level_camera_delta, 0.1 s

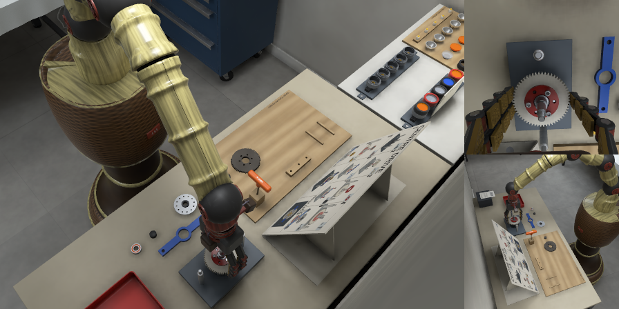R -13 964 358, 0 100 0, -69 0 72, 87. Base. Camera 1039, 1 83 56, 100 -1 0

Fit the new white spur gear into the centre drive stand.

R499502500500500500491
